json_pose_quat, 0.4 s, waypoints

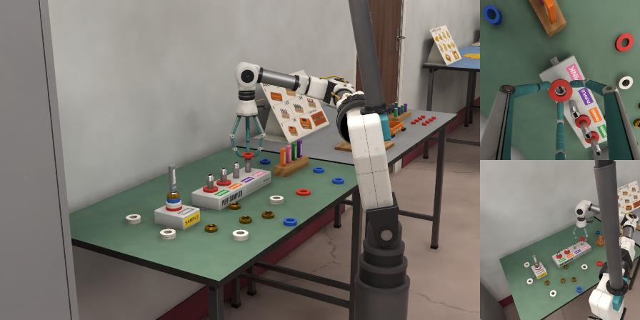R 463 -473 117, -1 0 -100, -10 100 0, 46, tips 0 -28 199, 27 14 199, -25 16 199. Base. Camera 182 1844 795, 13 -95 -29, -99 -13 -2
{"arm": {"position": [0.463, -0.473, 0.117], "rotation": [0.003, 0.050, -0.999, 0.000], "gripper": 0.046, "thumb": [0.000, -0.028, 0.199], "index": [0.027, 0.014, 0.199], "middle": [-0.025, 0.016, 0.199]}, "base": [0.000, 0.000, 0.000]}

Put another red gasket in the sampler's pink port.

{"arm": {"position": [0.463, -0.473, 0.075], "rotation": [-0.001, 0.050, -0.999, 0.000], "gripper": 0.031, "thumb": [0.000, -0.017, 0.196], "index": [0.012, 0.007, 0.195], "middle": [-0.011, 0.008, 0.195]}}
